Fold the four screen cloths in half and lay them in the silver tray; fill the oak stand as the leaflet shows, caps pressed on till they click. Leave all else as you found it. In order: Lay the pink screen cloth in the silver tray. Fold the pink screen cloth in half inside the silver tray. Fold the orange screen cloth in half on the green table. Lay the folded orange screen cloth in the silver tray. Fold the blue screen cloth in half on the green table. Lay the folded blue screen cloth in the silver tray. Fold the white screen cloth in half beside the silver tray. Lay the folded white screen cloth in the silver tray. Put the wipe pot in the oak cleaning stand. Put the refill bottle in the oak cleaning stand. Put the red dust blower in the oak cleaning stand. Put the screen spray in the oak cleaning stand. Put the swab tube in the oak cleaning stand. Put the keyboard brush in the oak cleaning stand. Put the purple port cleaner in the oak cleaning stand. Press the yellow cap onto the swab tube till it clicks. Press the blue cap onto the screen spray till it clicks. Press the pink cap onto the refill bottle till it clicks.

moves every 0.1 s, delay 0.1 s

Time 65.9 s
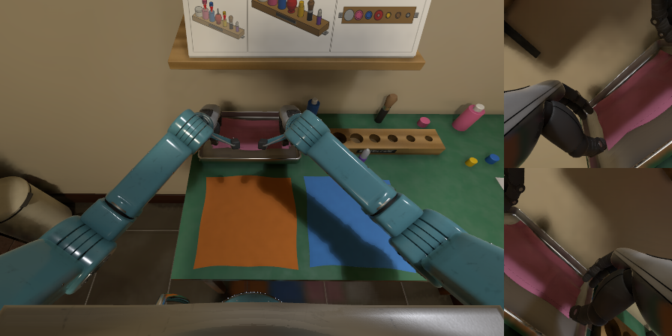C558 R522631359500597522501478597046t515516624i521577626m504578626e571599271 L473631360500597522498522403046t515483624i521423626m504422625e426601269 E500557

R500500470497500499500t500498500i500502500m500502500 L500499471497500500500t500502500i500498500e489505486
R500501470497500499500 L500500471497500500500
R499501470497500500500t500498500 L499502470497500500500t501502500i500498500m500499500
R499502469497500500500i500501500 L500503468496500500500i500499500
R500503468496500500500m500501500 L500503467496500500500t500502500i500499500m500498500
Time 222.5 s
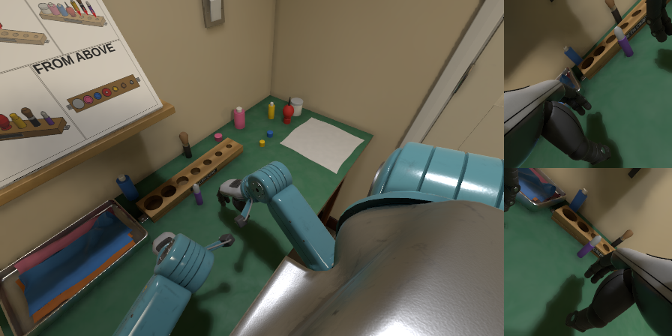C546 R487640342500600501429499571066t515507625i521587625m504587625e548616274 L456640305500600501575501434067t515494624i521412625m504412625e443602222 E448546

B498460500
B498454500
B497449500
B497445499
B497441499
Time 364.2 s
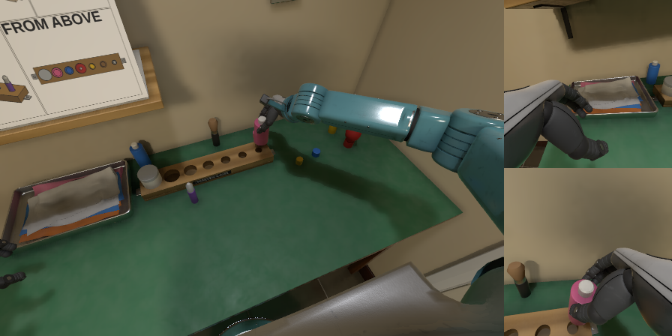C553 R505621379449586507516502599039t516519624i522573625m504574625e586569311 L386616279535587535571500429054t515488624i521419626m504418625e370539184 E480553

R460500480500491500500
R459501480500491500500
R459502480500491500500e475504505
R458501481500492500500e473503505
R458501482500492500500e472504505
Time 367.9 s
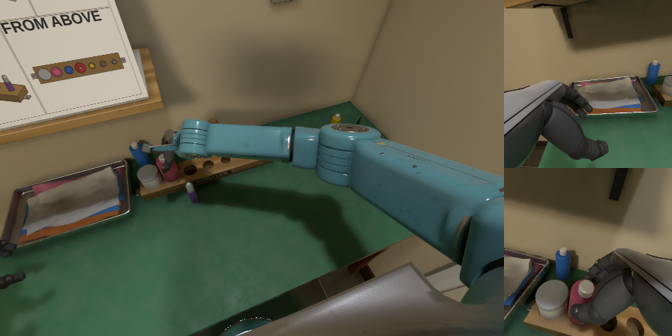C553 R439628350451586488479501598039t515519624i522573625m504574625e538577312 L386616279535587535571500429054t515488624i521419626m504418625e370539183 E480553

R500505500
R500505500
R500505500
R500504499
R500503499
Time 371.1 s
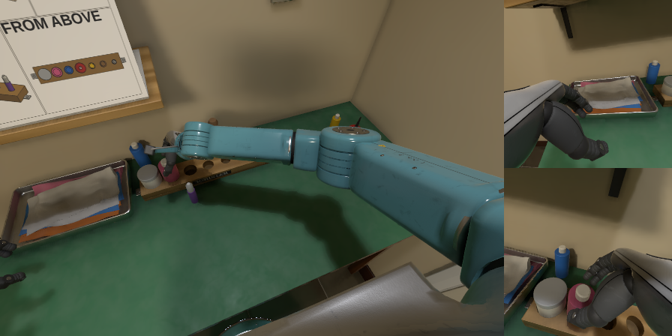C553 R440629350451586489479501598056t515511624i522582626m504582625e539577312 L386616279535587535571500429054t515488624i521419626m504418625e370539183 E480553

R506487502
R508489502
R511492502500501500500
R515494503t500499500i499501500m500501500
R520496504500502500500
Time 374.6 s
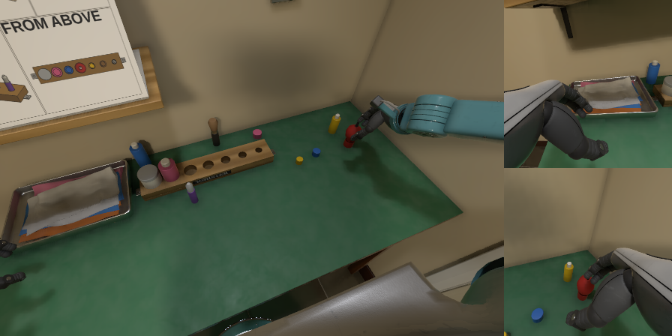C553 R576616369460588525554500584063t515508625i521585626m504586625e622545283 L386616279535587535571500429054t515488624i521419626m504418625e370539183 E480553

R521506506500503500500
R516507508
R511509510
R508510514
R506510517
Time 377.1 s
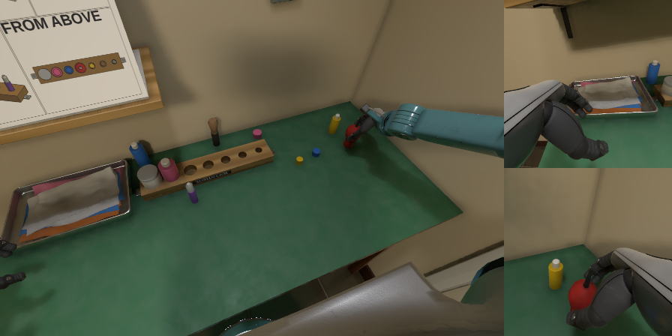C553 R582635387461588527558500582061t515509625i521585626m504585625e612560294 L386616279535587535571500429054t515488624i521419626m504418625e370539183 E480553

R499503501
hold
hold
hold
Rt500504500i500496500m500495500
hold
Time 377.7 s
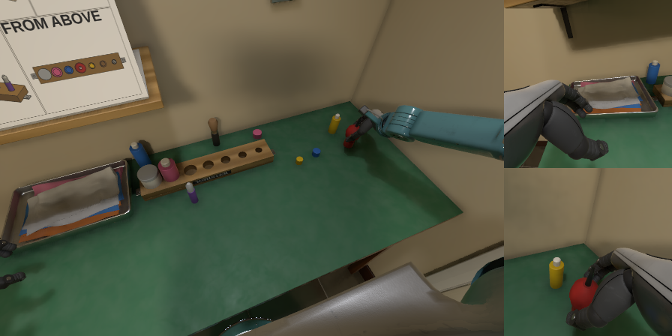C553 R582636387461588527558500582061t515509625i521585626m504585625e611561294 L386616279535587535571500429054t515488624i521419626m504418625e370539183 E480553

Rt500504500i500496500m500495500
Rt500504500i500495500m500495500
Rt500504500i500495500m500495500
Rt500504500i500495500m500495500
Rt500504500i500494500m500495500
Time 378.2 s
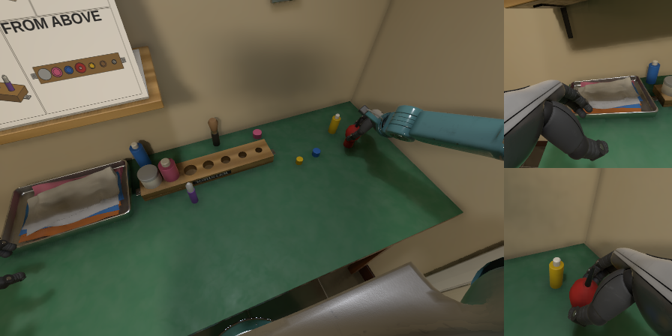C553 R582636387462588527558500582047t515515625i521577626m504576625e611561294 L386616279535587535571500429054t515488624i521419626m504418625e370539183 E480553

Rt500500499i500499500m500499500
Rt500507499i500496499m500499499
Rt501513498i500493498m500497498
Rt501517498i499490498m500495499
hold
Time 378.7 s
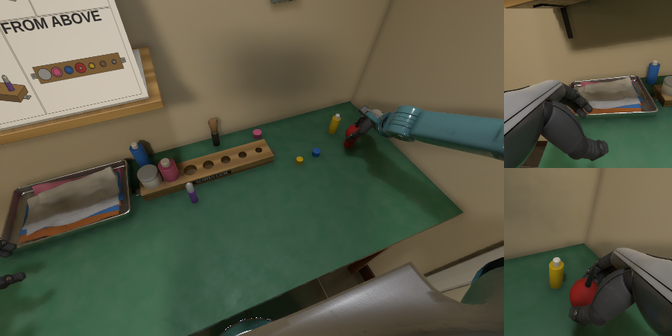C553 R582636387462588527558500582044t515516624i521574625m504575625e611561294 L386616279535587535571500429054t515488624i521419626m504418625e370539183 E480553

Rt501516498i499490499m500494499
Ri500489498
Rm501493498
hold
hold
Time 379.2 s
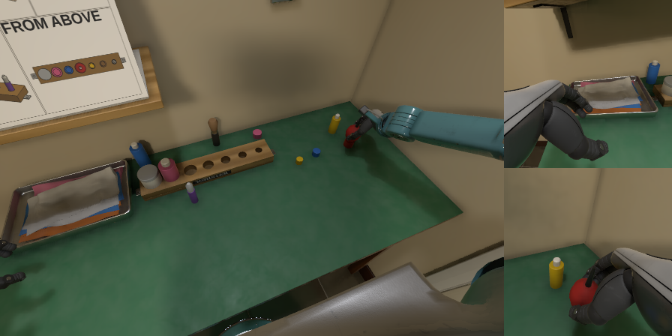C553 R582636387462588527558500582043t515517624i522574625m504575625e611561294 L386616279535587535571500429054t515488624i521419626m504418625e370539183 E480553

hold
R500497500
R500494500
R499491500499500500500
R498489499
R498488499499500500500
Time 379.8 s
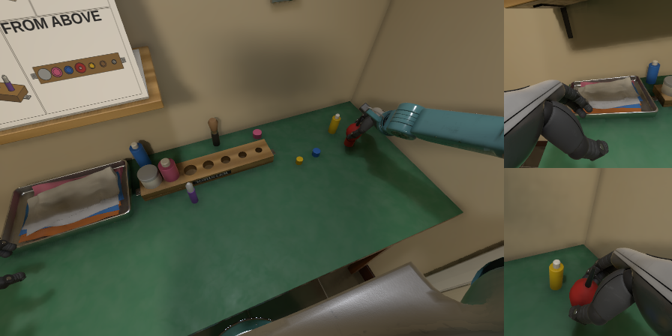C553 R582634387462588527558500582043t515517624i522574625m504574625e612560294 L386616279535587535571500429054t515488624i521419626m504418625e370539183 E480553

R499488499
R497489499
R497490499499499500500
R493491498
R488492497500498500500
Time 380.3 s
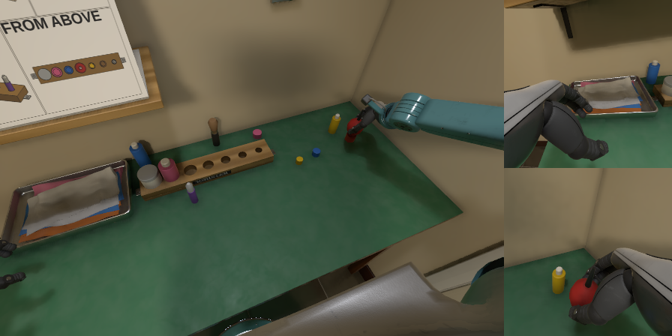C553 R581628387461589525557502582043t515517624i522574625m504574625e614557294 L386616279535587535571500429054t515488624i521419626m504418625e370539183 E480553

R480492495500495500500
R473492493500493500500
R466493491500492501500
R461493490500491501500
R458494490500490500500
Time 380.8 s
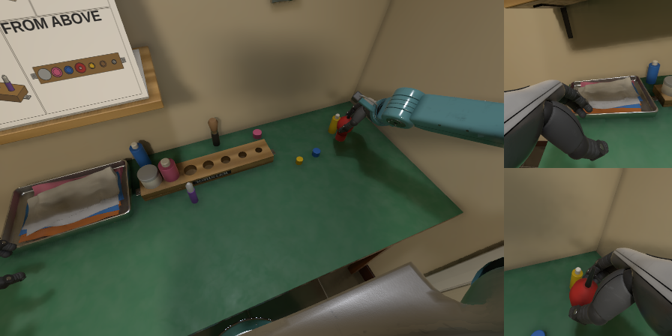C553 R569624383459589522549502587043t515517624i522574625m504574625e613556294 L386616279535587535571500429054t515488624i521419626m504418625e370539183 E480553

R457495490500489500500e492502509
R456497489499489500500
R456497490500490500500
R455499490500490500500
R454500491500491500500
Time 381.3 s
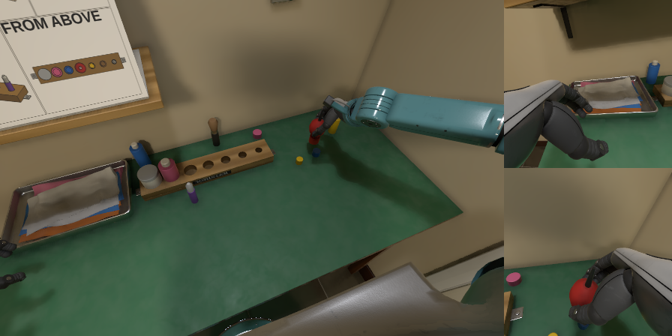C553 R545622378456589513532502595043t515517624i522574625m504574625e609559298 L386616279535587535571500429054t515488624i521419626m504418625e370539183 E480553

R451500491500490501500
R447500491500490501500
R445501491500490500500e472510517
R445501491500490500500e469509518
R446501491500490500500e468509516
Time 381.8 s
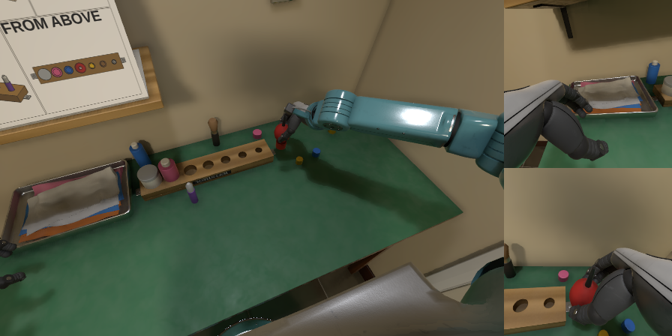C553 R518622373454589505514502599043t515517624i522574625m504574625e597565306 L386616279535587535571500429054t515488624i521419626m504418625e370539184 E480553

R447502491500490500500t502517497i499490498m500494499e466510514
R450501491500491500500e467509512
R454501490500493500500e468508510
R457502489500493500500e470507508
R459502489500493501500e470505507
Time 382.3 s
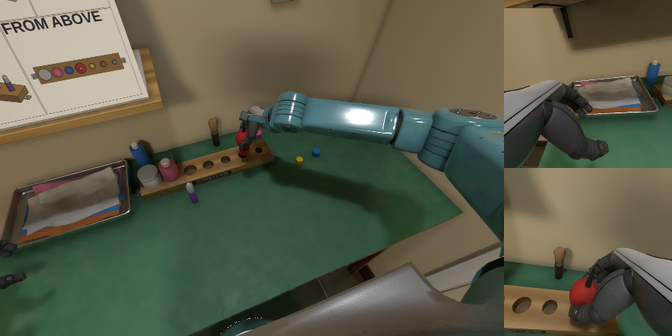C553 R491623367454589497498502600043t516517624i521574625m504574625e580570313 L386616279535587535571500429054t515488624i521419626m504418625e370539184 E480553

R461503489500494501500
R463503490501495500500
R470503491501496500500
R478503493500497500500
R486503495
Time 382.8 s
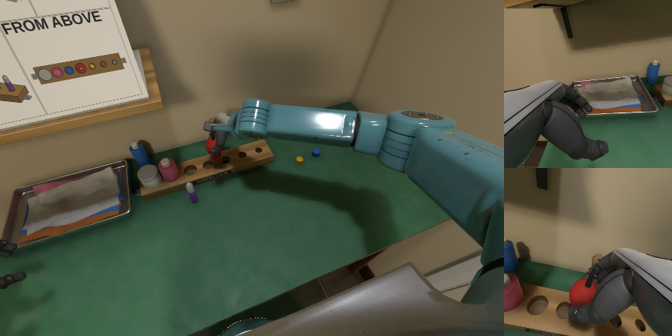C553 R471625362454589493487502599043t516517624i521574625m504574625e565573316 L386616279535587535571500429054t515488624i521419626m504418625e370539184 E480553

R491503497
R494503498
R495503498
R497503498
R498502499
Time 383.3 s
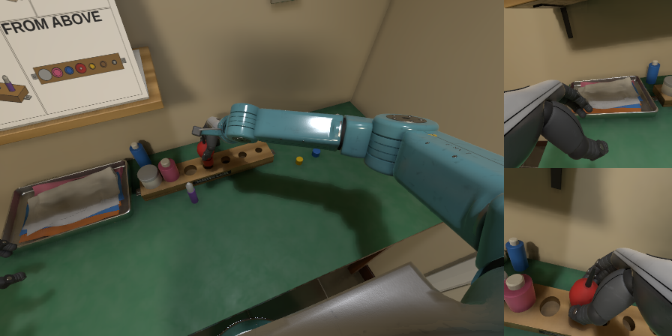C553 R466626360454589492486502599043t516517624i521574625m504574625e560575315 L386616279535587535571500429054t515488624i521419626m504418625e370539184 E480553

hold
hold
hold
R500500501
R500501501
R500502501501500500500
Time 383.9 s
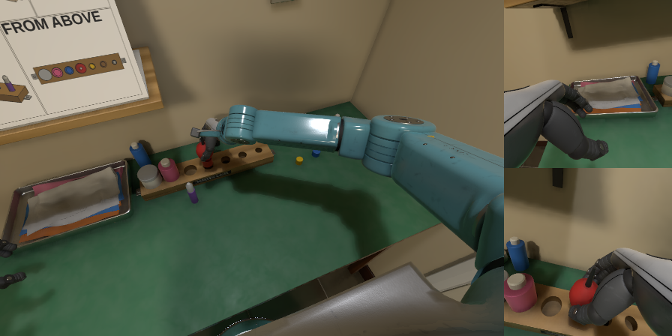C553 R465627360454589492486502599043t516517624i521574625m504574625e559575315 L386616279535587535571500429054t515488624i521419626m504418625e370539184 E480553

R500502501
R500502501t500516497
R500503500
R500504500
R500504500
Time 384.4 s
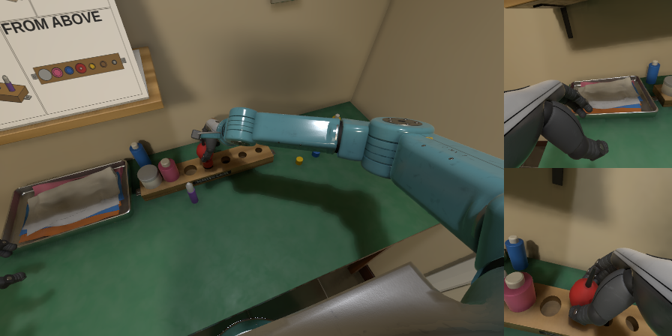C553 R465628360454589492486501599043t515517624i521574625m504574625e559576315 L386616279535587535571500429054t515488624i521419626m504418625e370539184 E480553

R500504500
R500504500
R500505500
R500505500e499499501
R500505500
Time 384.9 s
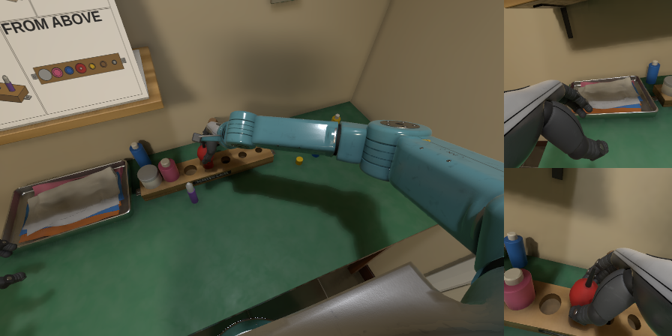C553 R465631360454589492486501599043t515517624i521574625m504574625e559577314 L386616279535587535571500429054t515488624i521419626m504418625e370539184 E480553

R501504500
R500505500
R500505500
R500504500
R500503500
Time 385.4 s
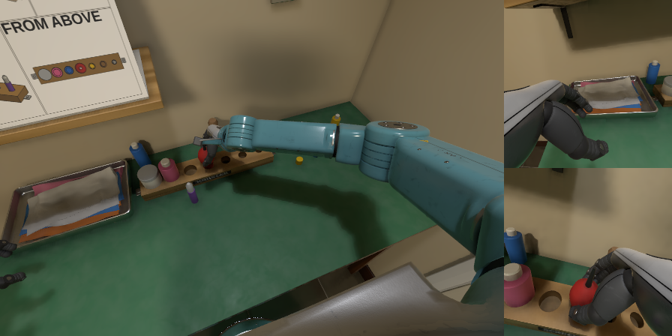C553 R465633360454589492486501599043t515517624i521574625m504574625e558577314 L386616279535587535571500429054t515488624i521419626m504418625e370539184 E480553

R500503500
hold
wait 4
R501501500
hold
hold
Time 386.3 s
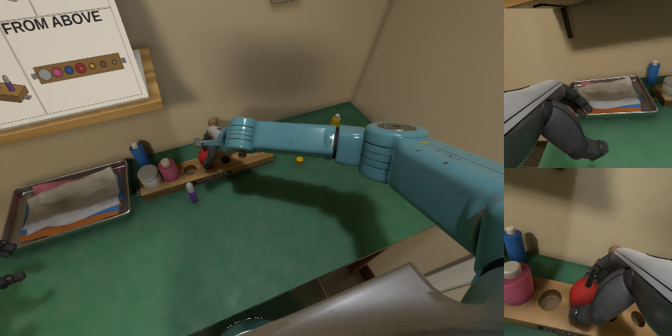C553 R465634360454589493486501599043t515517624i521574625m504574625e558578314 L386616279535587535571500429054t515488624i521419626m504418625e370539184 E480553

hold
Rt500508499i500495499m500497499
Rt499500500i500499500m500499500
Rt500499500i500501500m500501500
Rt500499500i500502500m500502500
Rt500499500i500502500m500503500
Rt500498500i500503500m500503500
Rt500493500i500508500m500509500
